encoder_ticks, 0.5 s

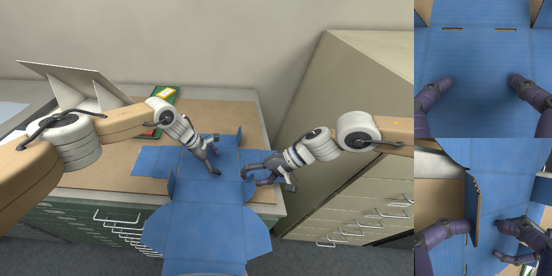R joints 87 47 -107 107 -36 13 60, 369 -134 69, 0 65 -76, 0 76 65, 28, tips 0 -21 129, 0 24 131. L joints 77 2 -93 52 -51 14 142, 469 -41 30, 1 -58 -82, -100 -2 -1, 72, tips 0 42 146, 0 -46 146. Torso joints 602. Base. Head 0 46. Camera 97 -1 552, 69 0 -72, 0 -100 0
3034,2584,826,3263,1633,2198,2736,28,0,-21,129,0,24,131,2925,2066,988,2638,1465,2206,3664,72,0,42,146,0,-46,146,602,0,0,2048,2048,2569

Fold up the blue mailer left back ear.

3008,2438,838,3228,1608,2097,2811,31,0,-24,130,0,25,131,2920,2058,981,2626,1465,2210,3661,59,0,39,146,0,-38,147,601,0,0,2048,2046,2568
